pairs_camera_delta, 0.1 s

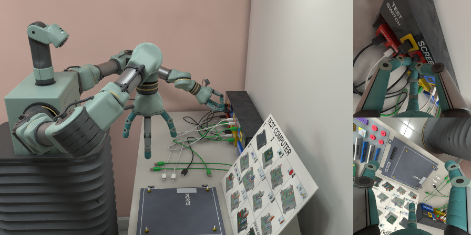R -79 65 1082, 0 91 41, -2 -41 91, 142, tips 0 -82 147, 71 41 147, -71 41 147. L 220 -51 1808, 81 52 27, 58 -75 -31, 6, tips 0 4 141, 14 -2 144, -14 -2 144. Base. Camera 805, 0 -91 -41

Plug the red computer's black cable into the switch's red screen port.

R: position x=+0 y=+0 z=+0 | L: position x=+5 y=+1 z=+0 grip=+3 thumb thumb_x=+0 thumb_y=-9 thumb_z=-6 index index_x=-28 index_y=+10 index_z=-19 middle middle_x=+28 middle_y=+10 middle_z=-18 | base forward=+0 left=+0 turn_left=+0.0
